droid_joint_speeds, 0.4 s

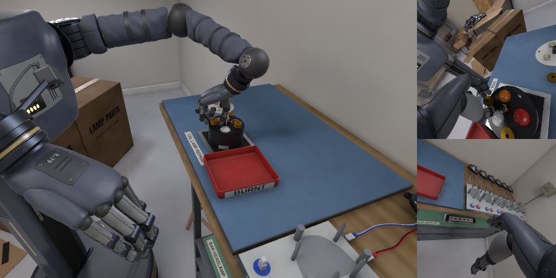R joints 69 70 -45 136 70 -95 58, 431 -262 208, 0 0 -100, 100 0 0, 96, tips 15 -12 123, 21 106 124, 4 106 125, -13 107 122, -28 104 102. L joints 98 28 -107 74 122 -111 -145, 503 196 104, 0 0 -100, 98 -18 0, 27, tips 15 -26 124, 24 -68 126, 6 -68 125, -10 -40 66, -21 -39 59. Torso joints 692. Base. Camera 595 -430 497, -14 79 -59, 98 18 1

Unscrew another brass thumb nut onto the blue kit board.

[0.00, 0.00, 0.00, 0.00, 0.00, 0.00, 0.00, 0.00, 0.000, 0.000, 0.000, 0.000, 0.000, 0.000, 0.000, 0.000, 0.000, 0.000, 0.000, 0.000, 0.000, 0.000, 0.000, 0.00, 0.00, 0.00, -0.01, 0.01, 0.00, 0.01, 0.84, 0.000, -0.009, 0.000, 0.000, 0.021, 0.000, 0.000, 0.016, 0.000, 0.000, 0.000, 0.000, 0.000, 0.000, 0.000, 0.000, 0.000, 0.000, 0.000]
